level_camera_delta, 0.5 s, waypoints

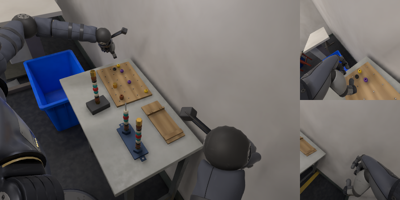R 216 510 266, 0 100 0, 78 0 62, 21, tips 16 22 106, 17 73 107, 6 44 74, -10 40 66, -22 39 59. L -150 749 1010, 25 97 8, 33 -1 -94, 19, tips 17 -23 107, 17 -70 107, 6 -44 75, -10 -40 67, -21 -39 59. Base. Camera 895, 5 74 67, 100 -6 0

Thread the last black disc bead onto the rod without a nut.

R500500501500500500499t500501500i501500500m500500499r500500499l501499500 L494589531501491501501t500500500i500500500m501500499r500500500l501500500 B499500500
